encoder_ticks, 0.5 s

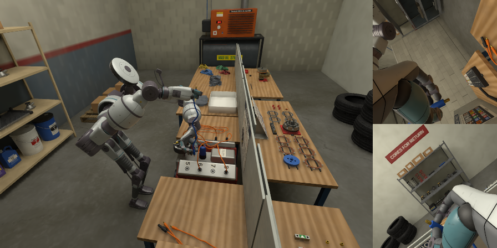R joints 138 76 -75 95 99 -52 79, 746 -436 740, 47 82 -34, 87 -50 0, 0, tips 24 43 133, 27 71 135, 8 55 79. L joints 109 2 -87 77 -22 18 17, 725 -472 373, 57 -82 -8, 82 57 1, 15, tips 21 -40 153, 34 -76 154, 9 -76 154. Torso joints 459. Base. Camera 889 -1418 1148, -18 84 -52, 98 18 -4
3622,2914,1193,3124,3171,1455,2945,0,24,43,133,27,71,135,8,55,79,3287,2068,1055,2920,1799,2255,2242,15,21,-40,153,34,-76,154,9,-76,154,459,0,0,2048

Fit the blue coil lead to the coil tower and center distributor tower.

3622,2913,1193,3124,3171,1455,2945,0,26,54,128,29,59,128,9,55,78,3287,2067,1055,2918,1800,2256,2242,22,21,-37,153,34,-79,154,9,-79,154,459,0,0,2048
